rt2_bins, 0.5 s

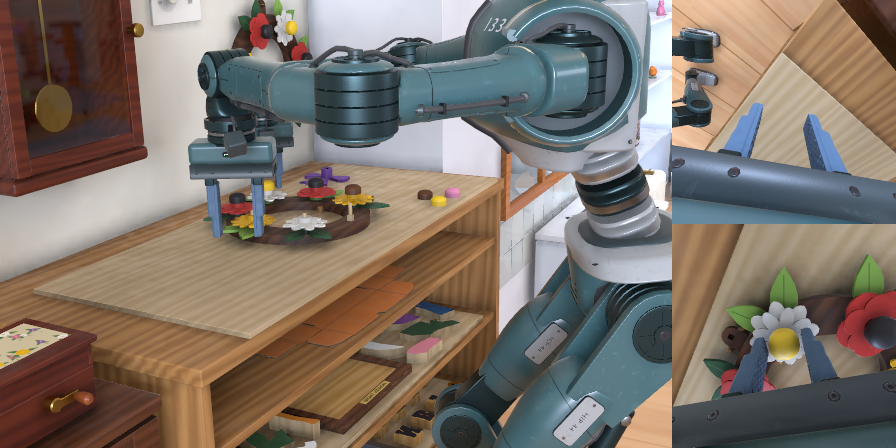R 531 -391 67, 0 0 -100, -94 -33 0, 37. L 477 181 145, 0 0 -100, 100 2 0, 46. Base. Camera 235 1350 492, 9 -96 -28, -100 -8 -4

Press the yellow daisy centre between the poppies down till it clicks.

0 127 129 144 128 128 128 169 128 128 128 128 128 128 149 128 128 128
